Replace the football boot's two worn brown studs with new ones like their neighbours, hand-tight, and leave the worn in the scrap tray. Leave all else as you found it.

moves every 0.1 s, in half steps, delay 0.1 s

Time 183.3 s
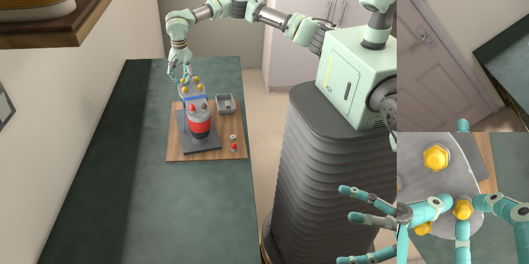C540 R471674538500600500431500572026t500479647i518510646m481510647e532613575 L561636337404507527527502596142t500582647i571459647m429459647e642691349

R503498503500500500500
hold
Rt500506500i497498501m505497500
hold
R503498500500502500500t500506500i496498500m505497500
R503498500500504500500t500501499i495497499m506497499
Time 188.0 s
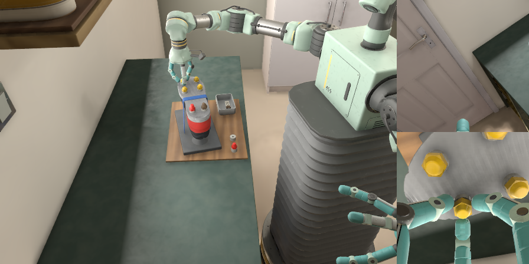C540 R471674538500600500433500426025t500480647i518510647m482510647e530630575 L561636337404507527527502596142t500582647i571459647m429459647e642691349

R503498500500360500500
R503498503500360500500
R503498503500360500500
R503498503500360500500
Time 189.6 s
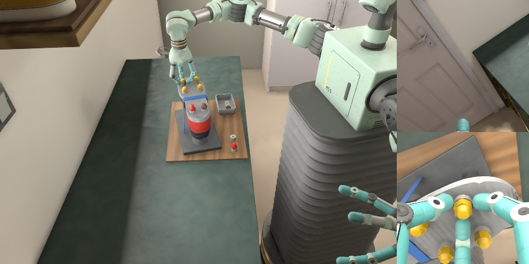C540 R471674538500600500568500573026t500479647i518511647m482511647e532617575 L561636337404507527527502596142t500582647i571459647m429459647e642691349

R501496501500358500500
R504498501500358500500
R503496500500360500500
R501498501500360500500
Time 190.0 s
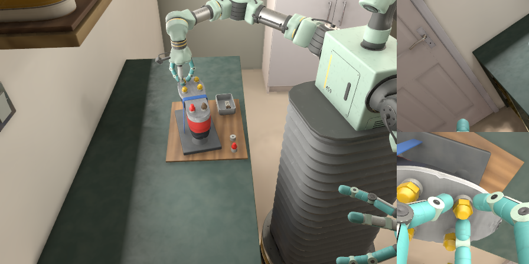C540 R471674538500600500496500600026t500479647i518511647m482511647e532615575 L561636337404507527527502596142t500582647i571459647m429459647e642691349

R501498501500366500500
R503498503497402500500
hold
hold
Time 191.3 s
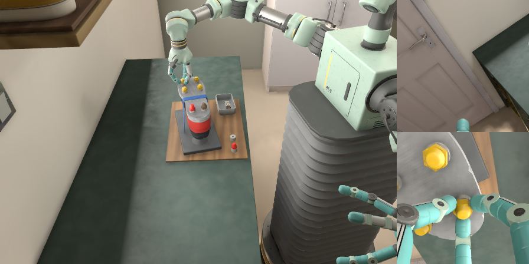C540 R471674538501600500431501573018t500483647i515508647m485509647e532613575 L561636337404507527527502596142t500582647i571459647m429459647e642691349

R501498501500560500500t500507497i494497497m508495496
R503498500500596500500t500512495i489494493m512492492
R501498501500622500500t500514493i485492491m516490490
R501498501500640500500
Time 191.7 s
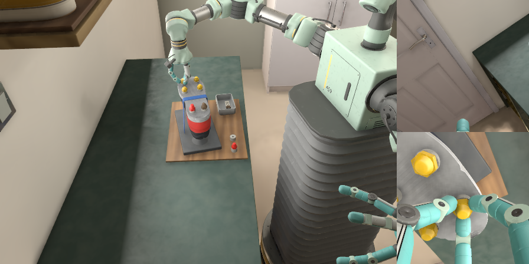C540 R471674538501600500453501588015t500484647i514507647m487508647e532614575 L561636337404507527527502596142t500582647i571459647m429459647e642691349

R501496501501646501500t500512494m514489491
R501496501501648501500i485494492m513488491
R500496503501650501500i484496492
R499498504500650500500i481499492m508484492e491524497
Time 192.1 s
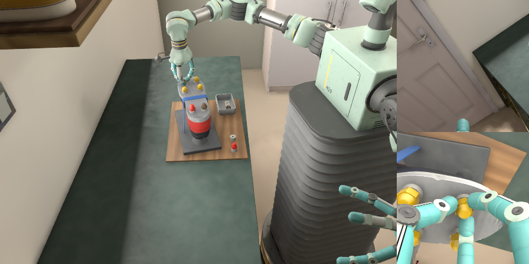C540 R472674538500600500529500596016t500485647i517504647m491512646e532616575 L562636337404507527527502596142t500582647i571459647m429459647e642691349

R503496503500650500500i482502493m507480492
R506496500500650500500i483506494m506477491
R507496499500650500500i484508494m506475491
R503498500500650500500
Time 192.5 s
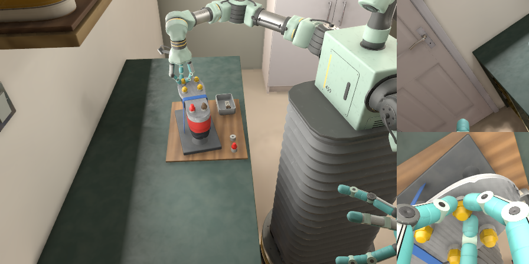C540 R471674538500600500590500544015t500485647i515502645m490513646e531619576 L561636338404507527527502596142t500582647i571459647m429459647e642691349

R503498500500650500500
R501496496500650500500t501513493i484507495m507478491
R499496496500650500500
R497496497500650500500t501514493i491499496m503478492
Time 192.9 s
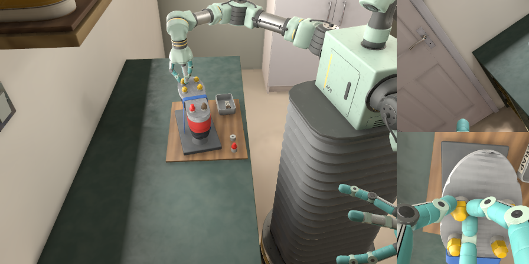C540 R472674539500600500593500463013t500483647i510508644m494514645e531622576 L562635338404507527527502596142t500582647i571459647m429459647e642691349

R497496497500650500500t501515493i491498496m500478493
R494496497501650501500t501514493i492491495m499479495
R493496499501650501500t501513494
R494496500500650500500t501514494i493495496m498479496
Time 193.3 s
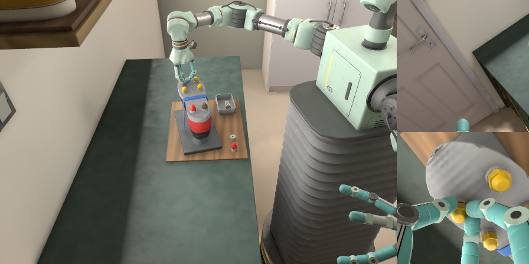C540 R472674538501600500536500407011t500484647i508507644m497514644e531625576 L562636337404507527527502596142t500582647i571459647m429459647e642691349

R497498503500650500500t501515493i489497494m495481497
R499498504500650500500t502516492i486500493m492483499
R494500506501650501500t502515492m492484500
R492500509501650501500t502514493i489502496m492483500
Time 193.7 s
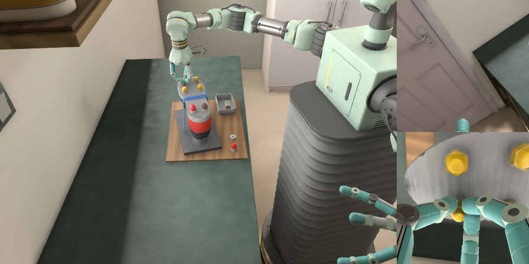C540 R473674537501600499456500410007t500485647i509501643m501511641e530628575 L562636337404507527527502596142t500582647i571459647m429459647e642691349

R492500511501642501500t502513494i491504497
R492500514501604501500t502512493i494501498
R495502517501560501500t500509496i494500498m499489498
Rt500508496i496502499m497490499
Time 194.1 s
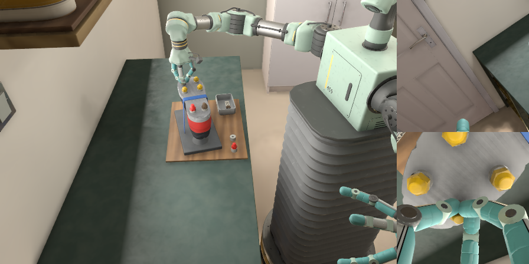C540 R472674536501600499406500466002t500489645i506500641m502510641e529632574 L562636337404507527527501596142t500582647i571459647m429459647e642691349

Rt500504499i500505502m492493503
hold
Rm491492503
R497502514t500503499i499502500m497498501
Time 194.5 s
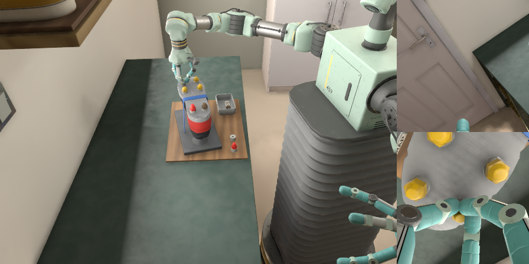C540 R472674536501600499403500476005t500488646i508500642m503511641e529632574 L562636337404507527527502596142t500582647i571459647m429459647e642691349

Rt500500499i499499499m500500499
R497500514t500499500i501500500m499500500
R499496513t500498500i501501500m497500500
R499492510t500497499i501502499m496501500
R500490508t500495499i504506500m488503502
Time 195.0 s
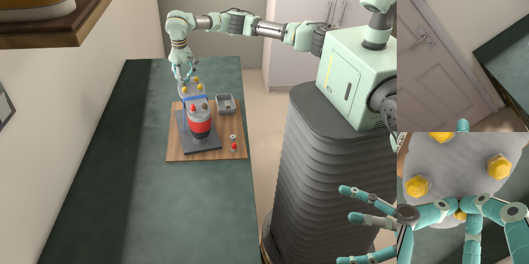C540 R472673537501600499403500477010t500485647i511499643m504513640e529632574 L561636337404507527527502596142t500582647i571459647m429459647e642691349

R501488507t500494500i507509502m482502505
R501486504i508510503m480500506
Ri506509503m487497504
Ri501504502m494497502
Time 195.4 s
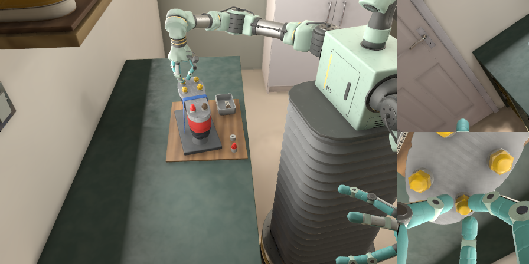C540 R471672538500600500403500477023t500479646i518507645m488514644e529631575 L561636337404507527527502596142t500582647i571459647m429459647e642691349

Ri499501501
R503496500t500501500m500499501
hold
hold
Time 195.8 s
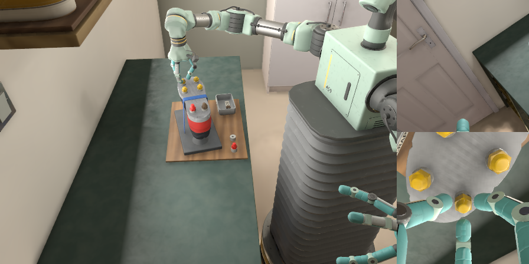C540 R471671538500600500403500477027t500478646i519511647m482511646e529630574 L561636337404507527527502596142t500582647i571459647m429459647e642691349

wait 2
R501504501500498500500
R501512501501494501500
R501516501501484501500
R501516501501470501500
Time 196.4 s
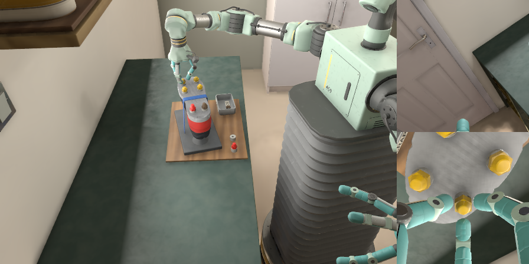C540 R471672538500600500403500475027t500479646i519511647m482511647e529631574 L561636337404507527527502596142t500582647i571459647m429459647e642691349

R501512501500452500500
R501506501500438500500
R501500501500428500500
R501498501500428500500
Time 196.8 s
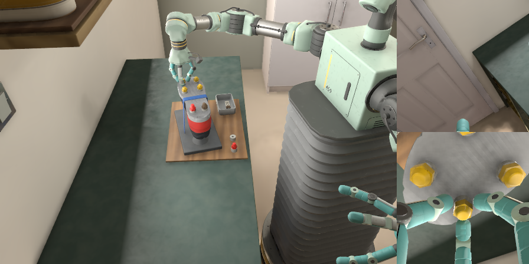C540 R471675538500600500413500450027t500479646i519511647m482511647e529631575 L561636337404507527527502596142t500582647i571459647m429459647e642691349

R504498501500448500500
R503498503500470500500
hold
hold
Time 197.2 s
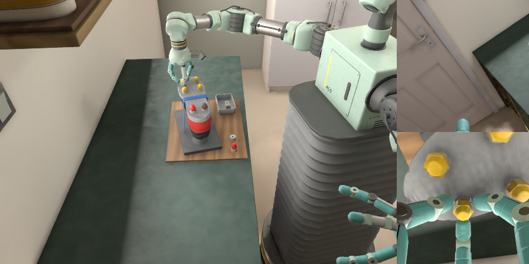C540 R471675538500600500431500428027t500479646i519511647m482511647e530630575 L561636337404507527527502596142t500582647i571459647m429459647e642691349

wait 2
R503498500t500504500i496497500m504497500
R503498500500502500500
Rt500504500i496497500m505497500
Rt500504500i495498500m504498500
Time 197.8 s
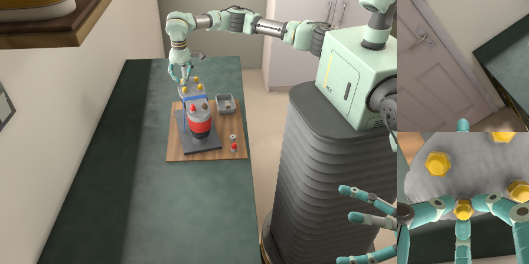C540 R471675538500600500431500428021t500482646i517509647m484509647e530629575 L561636337404507527527502596142t500582647i571459647m429459647e642691349

R501498501500502500500t500505498i493496496m507496496
R501498501500506500500t500511494i484491491m516491490
R501498501500526500500t500518490i477487484m523486483
R501496501499548501500
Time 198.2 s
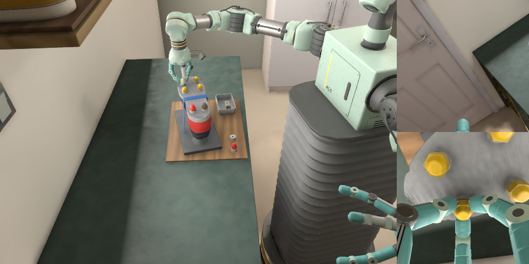C540 R471675538500600501430500429015t500485646i514508646m487508646e530629575 L561636337404507527527502596142t500582647i571459647m429459647e642691349

R503496500499564501500m522487485
R504496501499568501500m520486486
R503496500500552500500i475491485
R504496499i474493485m517484487
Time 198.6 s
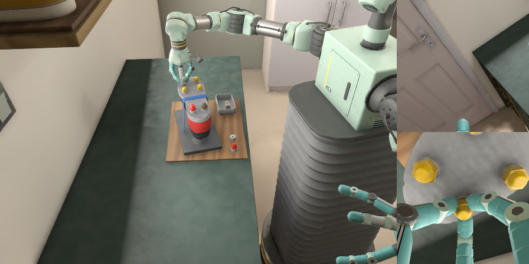C540 R471675538500600500412500452014t500485646i516504646m490510645e530631575 L561636338404507527527502596142t500582647i571459647m429459647e642691349

Ri473494485m515482487
Ri472496485m514481487
hold
hold
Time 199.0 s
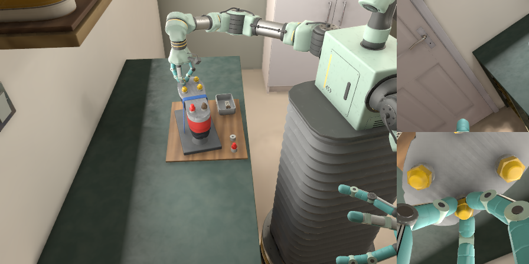C540 R471675539500600500407500464014t500485646i517503646m491511645e530632575 L561636338404507527527502596142t500582647i571459647m429459647e642691349

Rt500509496i486496494m508491495
Rt500501500i500499500m501500500
R503494497t500498500i501501500m499501500
Rt500497500i502502500m498501500
R503496497t500497499i502502499m497501499
hold
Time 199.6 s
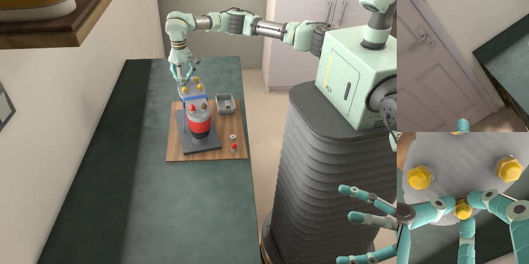C540 R471675538500600500407500464020t500481646i519504646m489513646e529631575 L561636337404507527527502596142t500582647i571459647m429459647e642691349

Ri501501500
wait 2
R503496503
R503492503
R503488503
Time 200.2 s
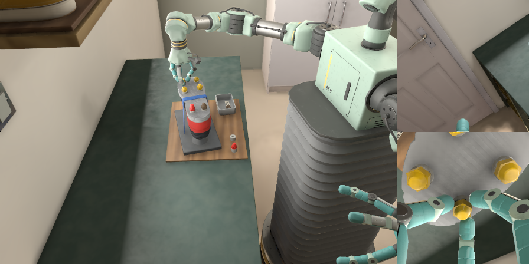C540 R471674538500600500407500464023t500480645i520505646m487513645e529631575 L561636337404507527527502596142t500582647i571459647m429459647e642691349

R501486501t500500501i499502500m497499501
Rt500499501i499504500m495498501
hold
Ri499503501m497499501
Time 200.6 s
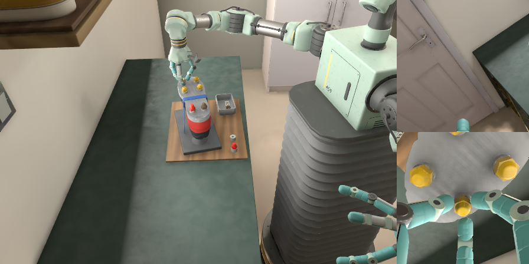C540 R471673538500600500407500464024t500480646i519507646m485512646e529630575 L561636337404507527527502596142t500582647i571459647m429459647e642691349

Rm498499501
Rt500499500
R504496501
R503482500
R504464499500498500500
R507444490500490500500
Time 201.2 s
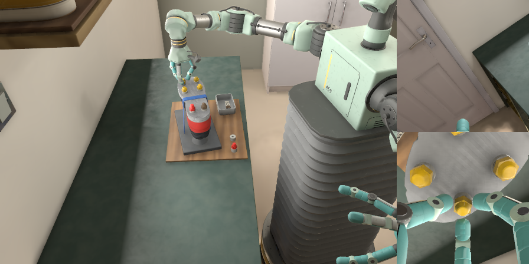C540 R471672538500600500407500464026t500479646i519510647m482511647e529630574 L561636337404507527527502596142t500582647i571459647m429459647e642691349

R514432477500480500500
R521436464500468500500
R525448454500458500500
R528468449500452500500
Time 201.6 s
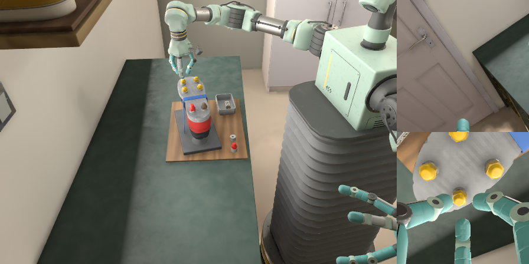C540 R472664536500600500409500458026t500479646i519510647m482511647e529624573 L561636337404507527527502596142t500582647i571459647m429459647e642691349

R529482445500450500500
R529492445500450500500
R531496446500450500500
R531496446499450499500
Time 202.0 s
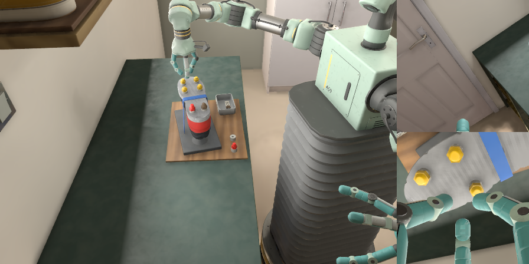C540 R477659526500600501425500433026t500479646i519510647m482511647e528621571 L561636337404507527527502596142t500582647i571459647m429459647e642691349

R531498446499450499500
R529498445499450499500
R529498445500450500500
R529498445500450500500
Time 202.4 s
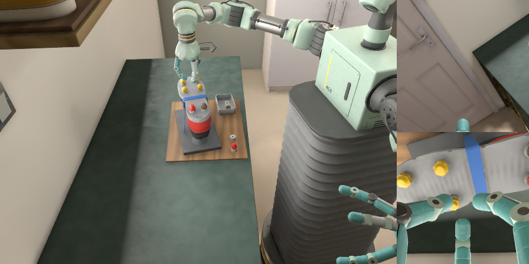C540 R481659517500600500447500415026t500479646i519510647m482511647e526620568 L561636337404507527527502596142t500582647i571459647m429459647e642691349

R529498445500450500500
R531498446500452500500
R529498445500450500500
R529498447500450500500
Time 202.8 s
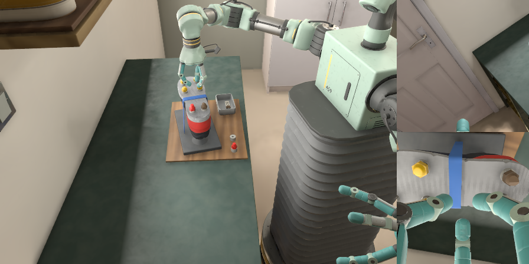C540 R486659508500600501473501404026t500479646i519510647m482511647e524619564 L561636337404507527527502596142t500582647i571459647m429459647e642691349

R531498446499450499500
R528502449499452499500
R526510450500456500500
R522524460500464500500
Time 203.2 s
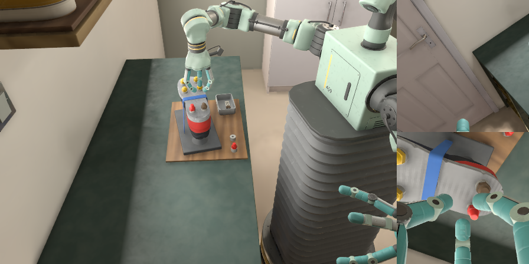C540 R490659499500600500500500400026t500479646i519510647m482511647e522618559 L561636337404507527527502596142t500582647i571459647m429459647e642691349

R517534472500472500500
R511530486
hold
R503504500
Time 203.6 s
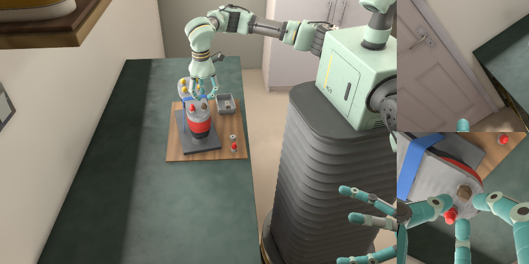C540 R493664493500600501518501402026t500479646i519510647m482511647e520620555 L561636337404507527527501596142t500582647i571459647m429459647e642691349

hold
hold
R501510501
R501524501497502500500
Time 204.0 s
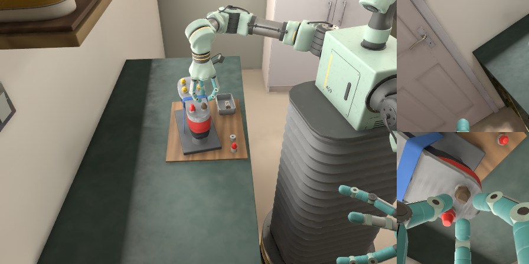C540 R493665492500600501519501402026t500479646i519510647m482511647e520621555 L561636337404507527527502596142t500582647i571459647m429459647e642691349

R500538503
R500544503
R500540503
R501534501
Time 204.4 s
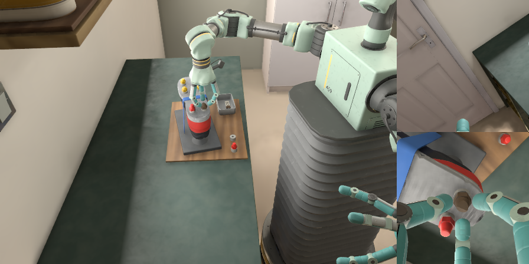C540 R493670492500600500518500402026t500479646i519510647m482511647e520625556 L561636337404507527527502596142t500582647i571459647m429459647e642691349

R501520501
hold
hold
hold
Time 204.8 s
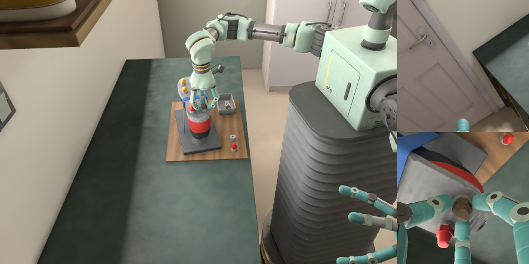C540 R492674492500600500518499402026t500479646i519510647m482511647e520628556 L561636337404507527527502596142t500582647i571459647m429459647e642691349

Rt500504500i495498500m504498500
Rm505497500
Rt500504501i495497500m505497500
R503498503500498500500t500505500i496498499m504498499
Rt500503498i494497497m505497497
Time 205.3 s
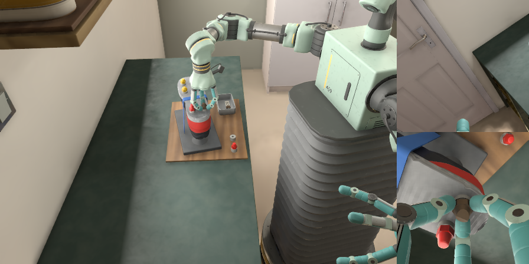C540 R492674492500600499518499402018t500482647i515508647m486508647e520628556 L561636337404507527527502596142t500582647i571459647m429459647e642691349

R503498503500496500500t500508495i488493493m511494493
R501498501500486500500t500511494i484490490m515491491
R501498501500472500500t500512494i484490490m515491491
R501496501499456501500i484490490m515492491
